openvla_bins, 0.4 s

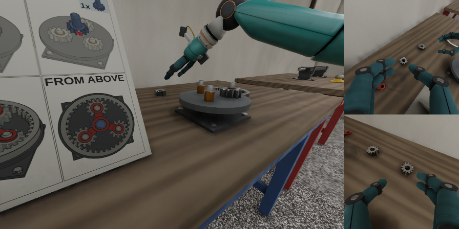R 7 -156 468, -60 42 68, 50 -46 73, 64, tips 0 -41 145, 12 39 146, -12 40 146. L -264 -230 295, 18 31 93, 97 12 -23, 29, tips 0 24 145, 12 -23 146, -12 -23 147. Base. Camera 140, 0 -92 -39

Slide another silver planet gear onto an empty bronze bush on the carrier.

88 132 182 129 111 122 129 128 128 128 128 128 128 128 128 128 112 134 125 127 125 124 59 128 128 128 128 128 128 128 128 128 128 128 128
